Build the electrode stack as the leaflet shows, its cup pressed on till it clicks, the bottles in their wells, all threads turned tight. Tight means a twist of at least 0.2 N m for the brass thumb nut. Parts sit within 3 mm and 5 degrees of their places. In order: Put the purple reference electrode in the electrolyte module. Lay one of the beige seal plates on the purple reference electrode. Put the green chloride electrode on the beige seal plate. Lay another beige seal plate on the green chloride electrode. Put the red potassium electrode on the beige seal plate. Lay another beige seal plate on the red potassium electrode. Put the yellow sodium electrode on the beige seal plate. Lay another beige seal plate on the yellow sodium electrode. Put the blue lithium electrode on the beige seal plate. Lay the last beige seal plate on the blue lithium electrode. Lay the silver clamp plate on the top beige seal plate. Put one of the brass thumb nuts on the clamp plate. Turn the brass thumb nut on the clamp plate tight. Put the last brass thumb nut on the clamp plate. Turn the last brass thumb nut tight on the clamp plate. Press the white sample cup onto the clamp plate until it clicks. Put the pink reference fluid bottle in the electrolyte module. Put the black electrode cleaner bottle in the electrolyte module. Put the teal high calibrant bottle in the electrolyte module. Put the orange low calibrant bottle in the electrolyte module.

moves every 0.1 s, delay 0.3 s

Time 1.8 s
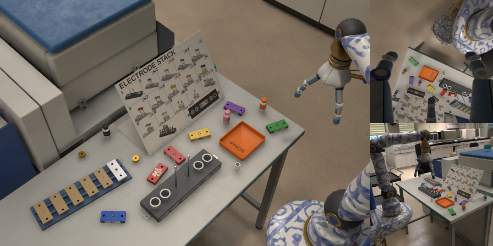C550 R607728466500600500425500434142t500418647i571541647m429541647e625678388

hold
R500497500
R500491500e500491500
R500483500e500482500
R500476500e500477500
R500473500e499478501
R500475500e499479501
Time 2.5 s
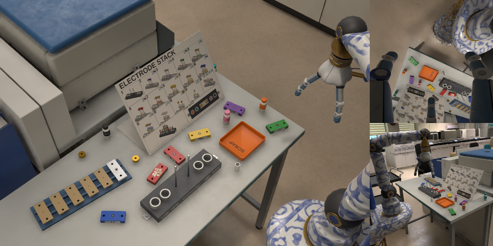C550 R607725466500600500425500434142t500418647i571541647m429541647e625677388

R500478500e500479501
R500479500e500479500
R500481500e500479500
R500487500e501480499
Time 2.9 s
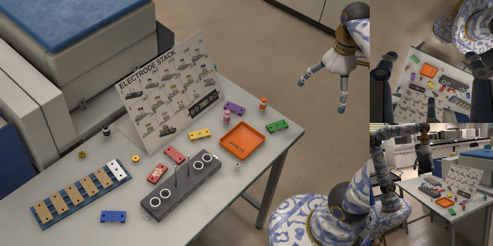C550 R607715466500600500425500434142t500418647i571541647m429541647e624668388

hold
hold
hold
hold
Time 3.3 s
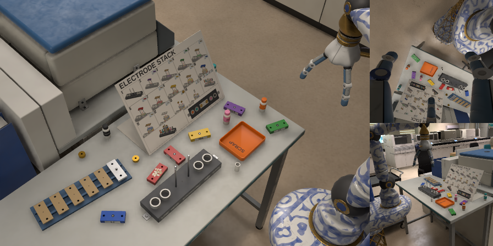C550 R607708466500600500425500434142t500418647i571541647m429541647e625659388

hold
R493491508t500504500i496498500m504498500
R485485516500499500500t500510500i492495500m508495500
R475493528500497500500t500511500i490494500m510494500
R469507536500496500500t500510500i491495500m509495500
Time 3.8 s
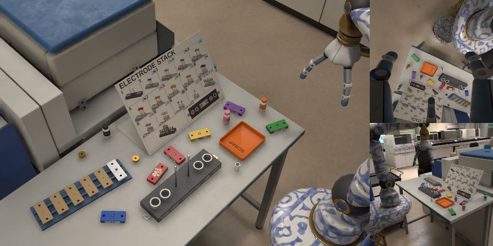C550 R607708466500600500425500434142t500418647i571541647m429541647e625658388

R467522537500496500500t500507500i491495500m509495500
R469533534500496500500t500505500i491495500m509495500
R473540530501496501500t500505500i491495500m509495500
R476544527501497501500t500506500i491495500m509495500
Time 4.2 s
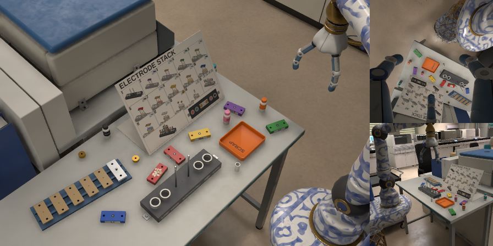C550 R598706476500600500428500431122t500431647i560534647m440534647e615658398

R477546525501496500500t500508500i491495500m509495500
R477547525501496500500t500508500i490494500m510494500
R478547525501496501500t500508500i490494500m510494500
R478547525501496501500t500508500i496497500m504497500
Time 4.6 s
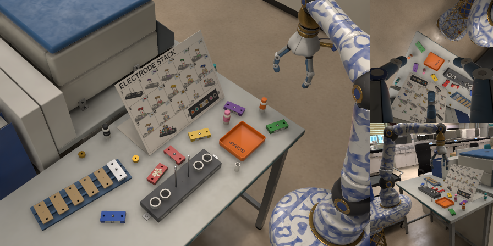C550 R586721489500600499431500427101t500438647i549528647m451528647e605660410

R477546525501496500500t500508500i496497500m504497500
R476546526501496500500t500509500i497498500m503498500
R477546527501496501500t500502499i495498499m505498499
R477545527501496501500t500510498i484491496m516491496
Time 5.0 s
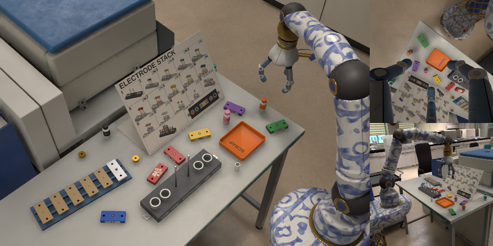C550 R577741500500600499436499423077t500449647i538522647m462522647e595665422

R476545527501496500500t500504500i499500500m501500500
R475545527501496500500t500509499i494496499m506496499e479532529
R476545527501496501500t500499500i507504501m493504501e480535528
R476545527501496501500t500498501
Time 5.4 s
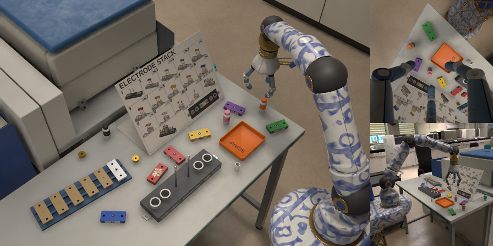C550 R567760511500600499441499420061t500457646i531518646m469518646e587675436

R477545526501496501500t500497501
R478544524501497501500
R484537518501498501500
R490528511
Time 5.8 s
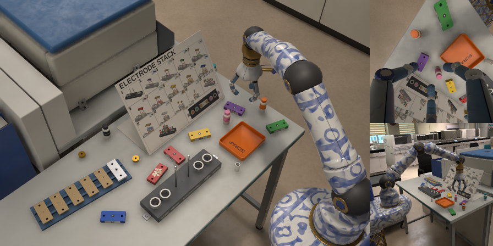C550 R557779522501600499445499416060t500461646i532519646m468519646e578691449

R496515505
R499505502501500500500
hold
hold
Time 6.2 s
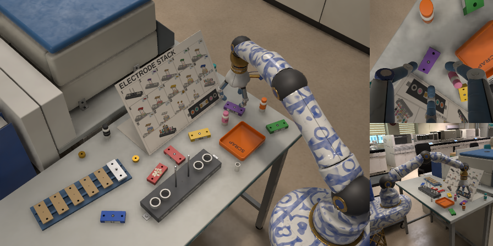C550 R549794530500600499448499414064t500460647i535520646m465520646e575706457

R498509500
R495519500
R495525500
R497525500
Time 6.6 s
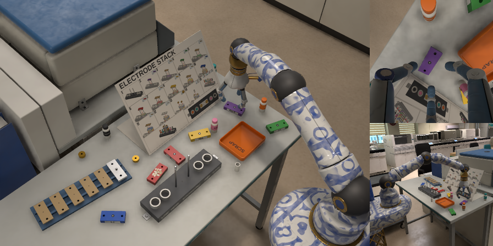C550 R549795530500600499448500414064t500460647i535520646m465520646e575707458

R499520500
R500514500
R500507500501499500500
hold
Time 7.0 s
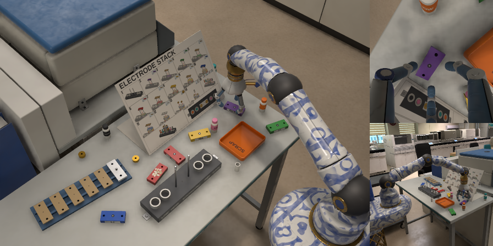C550 R547805530500600499448500414064t500460647i535520646m465520646e573712459

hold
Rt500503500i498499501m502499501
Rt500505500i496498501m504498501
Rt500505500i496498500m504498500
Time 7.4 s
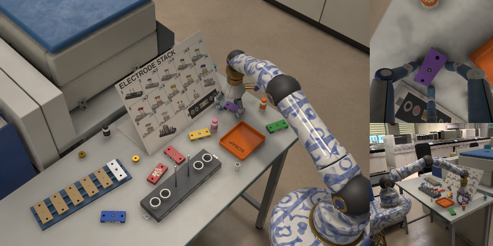C550 R547808530500600500449500414064t500460647i535520646m465520646e573713460

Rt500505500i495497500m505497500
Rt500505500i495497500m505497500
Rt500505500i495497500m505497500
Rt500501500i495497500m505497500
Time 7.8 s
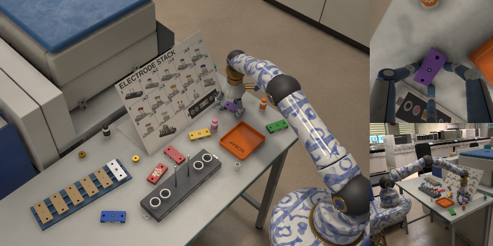C550 R547808530500600500449500414056t500465647i531518647m469518647e573713460

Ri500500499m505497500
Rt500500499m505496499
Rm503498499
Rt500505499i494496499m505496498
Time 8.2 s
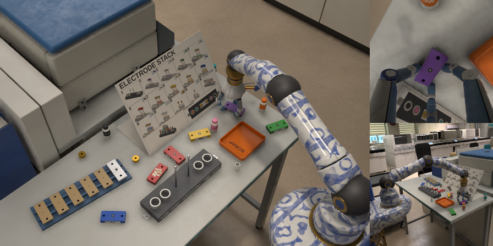C550 R547808530500600500449500414048t500467647i527516647m473516647e573713460

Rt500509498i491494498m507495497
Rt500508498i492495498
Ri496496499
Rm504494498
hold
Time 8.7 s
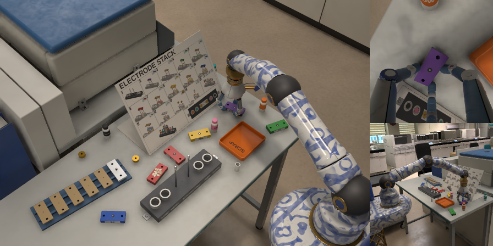C550 R547808530500600500449500414043t500467647i523515646m477515646e573713460

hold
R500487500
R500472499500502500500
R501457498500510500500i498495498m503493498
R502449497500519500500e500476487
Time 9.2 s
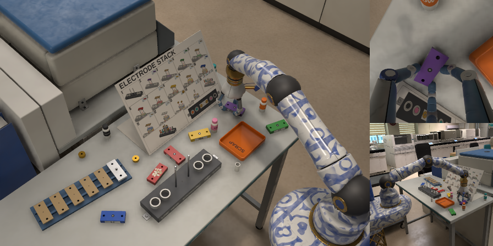C550 R547808530500600500449500414042t500467647i523515646m478515646e573713460

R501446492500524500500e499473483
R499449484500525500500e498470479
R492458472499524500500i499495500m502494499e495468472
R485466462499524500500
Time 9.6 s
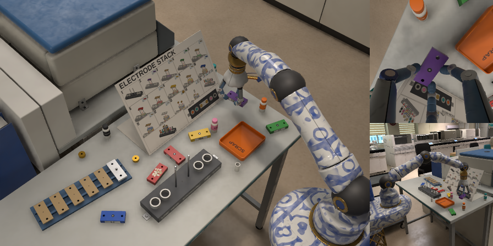C550 R548790529500600501434501425042t500466647i523514645m477514646e574705456

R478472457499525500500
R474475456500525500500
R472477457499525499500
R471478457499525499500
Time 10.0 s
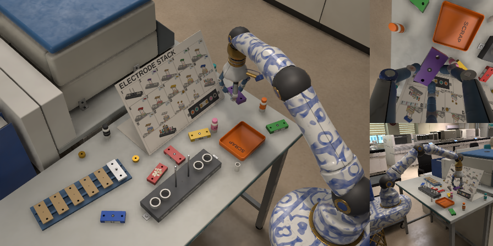C550 R544773517499600501412500452042t500466647i523514646m477514646e572691445

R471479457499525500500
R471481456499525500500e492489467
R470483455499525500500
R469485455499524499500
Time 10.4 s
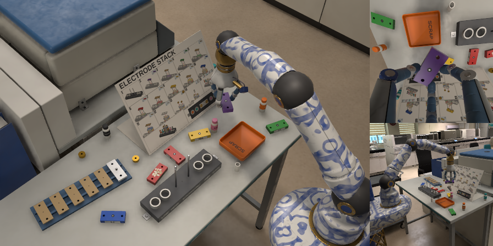C550 R532764499500600501401500487042t500466647i523514646m477514646e569682430

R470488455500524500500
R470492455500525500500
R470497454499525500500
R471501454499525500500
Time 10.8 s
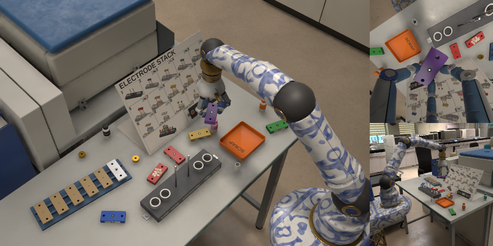C550 R520757480500600501403500523042t500466647i523514646m477514646e566677416

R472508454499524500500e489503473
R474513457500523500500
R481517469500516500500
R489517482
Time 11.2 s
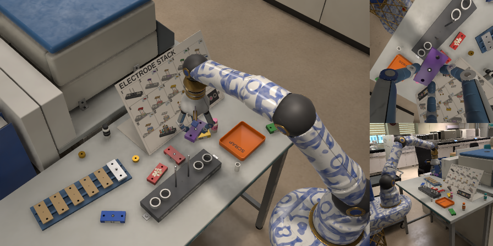C550 R508756461500600500417500556042t500466647i523514646m477514646e564676405

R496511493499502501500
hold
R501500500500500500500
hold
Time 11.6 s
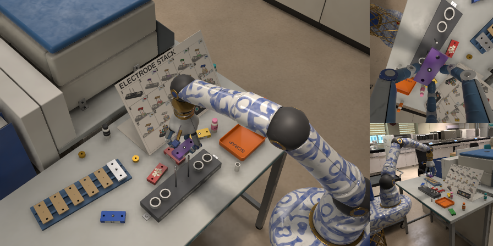C550 R501763449500600500429500570042t500466647i523514646m477514646e559678397

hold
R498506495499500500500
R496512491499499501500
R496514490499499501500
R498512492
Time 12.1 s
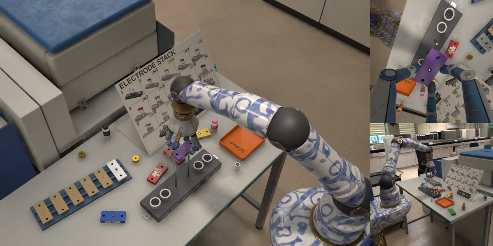C550 R501763449500600500429500571042t500466647i523514646m477514646e559678397

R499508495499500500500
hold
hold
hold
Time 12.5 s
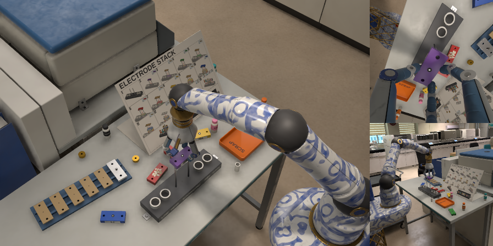C550 R499769445499600499429500570042t500466647i523514646m477514646e558679396

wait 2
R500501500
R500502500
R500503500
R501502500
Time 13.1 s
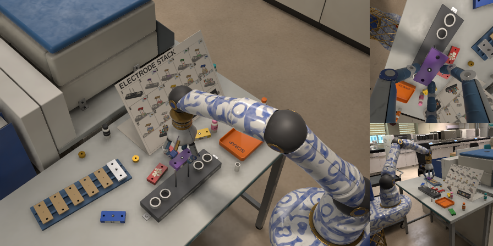C550 R499770445499600498429501570042t500466647i523514646m477514646e558680396

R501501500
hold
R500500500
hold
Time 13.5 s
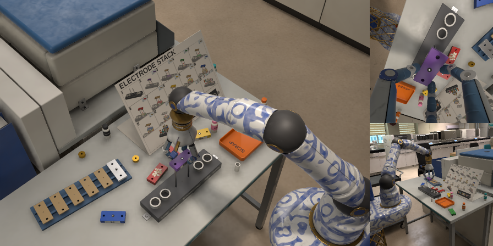C550 R499771445499600498429501570042t500466647i523514646m477514646e558680396

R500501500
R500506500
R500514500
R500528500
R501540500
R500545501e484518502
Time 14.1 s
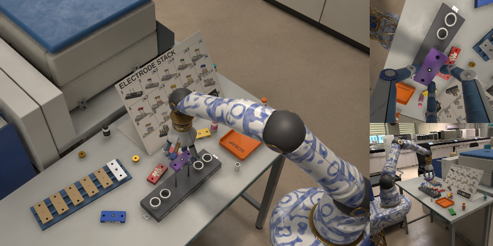C550 R499773445499600498429501570042t500466647i523514646m477514646e557680396

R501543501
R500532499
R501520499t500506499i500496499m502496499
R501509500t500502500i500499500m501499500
